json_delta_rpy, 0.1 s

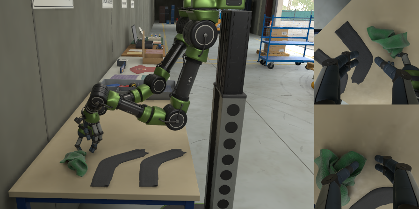R 617 121 843, 4 3 -100, -74 -67 -5, 37, tips 0 -27 145, 12 27 147, -12 27 146. L 547 270 985, 0 0 -100, 76 -64 0, 36, tips 0 27 145, 12 -26 147, -12 -26 146. Base. Camera 245 1438 1556, 1 -95 -32, -100 -1 2

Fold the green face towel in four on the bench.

{"right": {"position": {"x": 0.6, "y": 0.2, "z": -1.7}, "grip": 0.30}}
